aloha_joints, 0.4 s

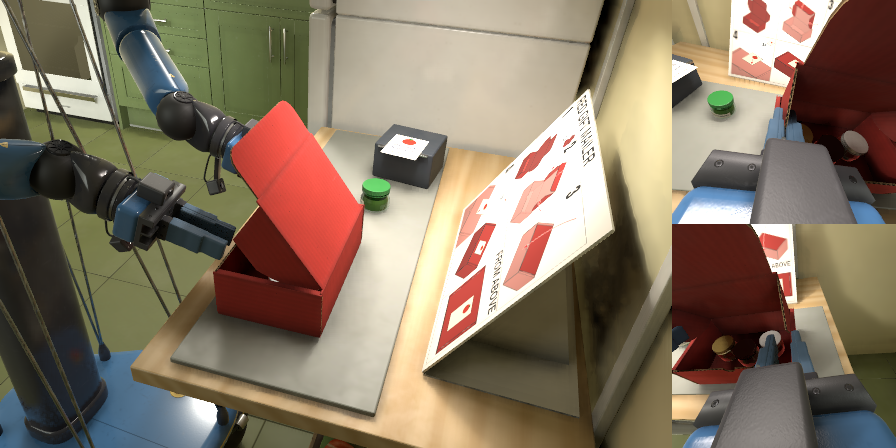R joints -49 -32 108 -77 -39 88, 380 -76 129, 94 15 -32, 16 -99 1, 22. L joints -38 -30 105 -80 -40 92, 410 135 124, 95 6 -30, 6 -100 0, 6. Torso joints 795. Base. Camera 703 -573 547, -26 79 -56, 94 34 4
[-0.670, -0.521, 1.841, -1.390, -0.703, 1.602, 0.07, -0.863, -0.555, 1.888, -1.345, -0.682, 1.535, 0.24, 0.795, 0.000, 0.000, 0.000]

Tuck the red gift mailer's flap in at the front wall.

[-0.667, -0.519, 1.841, -1.374, -0.701, 1.585, 0.01, -0.824, -0.664, 2.201, -0.917, -0.588, 0.831, 0.35, 0.795, 0.000, 0.000, 0.000]
